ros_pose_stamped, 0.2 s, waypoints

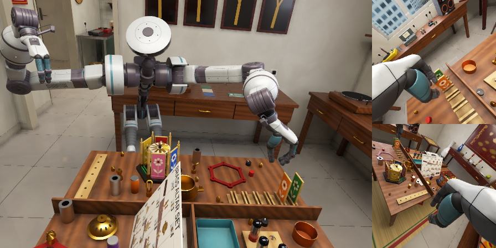R 422 -477 1154, 0 0 -100, 94 34 0, 24, tips 21 35 153, 30 80 155, 6 81 154. L 909 413 966, -1 -1 -100, -37 -93 2, 19, tips 21 -38 153, 30 -78 154, 6 -78 154. Base. Camera 1542 -189 1475, -85 28 -44, 27 96 8
right_pose: {position: {x: 0.4221, y: -0.4769, z: 1.1543}, orientation: {x: 0.575, y: 0.818, z: 0.000, w: 0.000}}
right_gripper: {position: 0.0244}
right_thumb: {thumb_x: 0.0211, thumb_y: 0.0353, thumb_z: 0.1532}
right_index: {index_x: 0.0303, index_y: 0.0797, index_z: 0.1546}
right_middle: {middle_x: 0.0062, middle_y: 0.0805, middle_z: 0.1540}
left_pose: {position: {x: 0.9092, y: 0.4131, z: 0.9661}, orientation: {x: 0.982, y: -0.189, z: -0.004, w: 0.007}}
left_gripper: {position: 0.0192}
left_thumb: {thumb_x: 0.0210, thumb_y: -0.0381, thumb_z: 0.1531}
left_index: {index_x: 0.0300, index_y: -0.0777, index_z: 0.1542}
left_middle: {middle_x: 0.0061, middle_y: -0.0776, middle_z: 0.1539}
base: {forward: 0.0000, left: 0.0000, turn_left: 0.000}

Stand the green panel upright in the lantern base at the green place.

right_pose: {position: {x: 0.4224, y: -0.4765, z: 1.1539}, orientation: {x: 0.575, y: 0.818, z: 0.000, w: 0.000}}
right_thumb: {thumb_x: 0.0218, thumb_y: 0.0348, thumb_z: 0.1529}
right_index: {index_x: 0.0302, index_y: 0.0795, index_z: 0.1544}
right_middle: {middle_x: 0.0062, middle_y: 0.0807, middle_z: 0.1541}
left_pose: {position: {x: 0.9340, y: 0.4741, z: 0.9588}, orientation: {x: 0.990, y: -0.142, z: -0.002, w: 0.001}}
left_thumb: {thumb_x: 0.0211, thumb_y: -0.0380, thumb_z: 0.1531}
left_index: {index_x: 0.0300, index_y: -0.0770, index_z: 0.1547}
left_middle: {middle_x: 0.0061, middle_y: -0.0778, middle_z: 0.1540}
base: {forward: 0.0000, left: 0.0002, turn_left: 0.000}
